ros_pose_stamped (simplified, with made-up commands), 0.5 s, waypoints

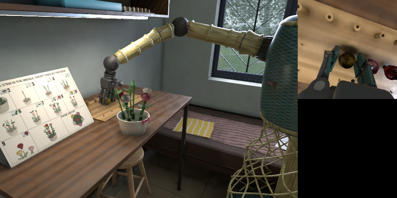R 945 -382 38, 16 -12 -98, -57 -82 1, 55. Camera 839 855 493, -11 -93 -34, -99 11 2
pose: {position: {x: 0.9445, y: -0.3821, z: 0.0378}, orientation: {x: 0.950, y: -0.296, z: 0.096, w: 0.034}}
gripper: {position: 0.0549}

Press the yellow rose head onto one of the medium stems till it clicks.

pose: {position: {x: 0.9443, y: -0.3822, z: 0.0377}, orientation: {x: 0.950, y: -0.296, z: 0.096, w: 0.034}}
gripper: {position: 0.0269}
